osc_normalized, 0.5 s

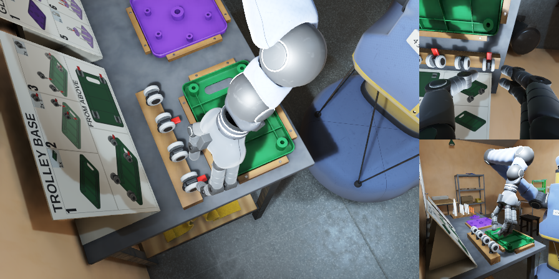R 745 -169 136, 35 -11 -93, 30 95 0, 46, tips 0 -35 176, 15 34 178, -15 34 178. Base. Camera 866 29 917, -21 -28 -94, -74 67 -4

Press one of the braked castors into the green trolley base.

[0.061, -0.039, -0.219, 0.002, 0.003, -0.036, 0.38, 0.000, 0.000, 0.000, 0.000, 0.000, 0.000, 0.000, 0.000, 0.000, 0.000, 0.000, 0.000]
